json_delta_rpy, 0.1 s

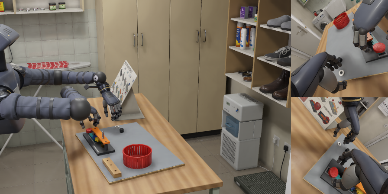R 439 83 77, 0 -1 -100, 94 34 0, 48, tips 15 15 124, 24 78 126, 6 78 126, -10 41 65, -22 39 60. L 557 172 78, 0 0 -100, -51 86 0, 45, tips 15 -17 124, 21 -77 126, 4 -77 125, -12 -78 122, -27 -80 109. Base. Camera 399 -1708 828, 18 93 -32, 98 -19 -1

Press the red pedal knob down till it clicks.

{}
